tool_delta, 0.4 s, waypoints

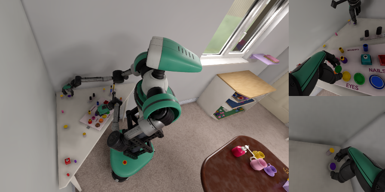R -483 985 845, 0 100 0, -98 0 18, 41, tips 15 19 124, 24 75 125, 7 75 126, -9 40 66, -22 39 59. L -143 947 661, -3 99 11, 98 0 21, 25, tips 15 -28 125, 24 -67 126, 6 -67 125, -10 -40 64, -22 -39 58. Base. Camera 1019, 16 70 70, 97 -23 0

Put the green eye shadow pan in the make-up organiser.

R500500500500500500501t500500500r500500500l500500499 L541541529497502524485t500495499i499504499m500501500r500500500l500500500 B500500500
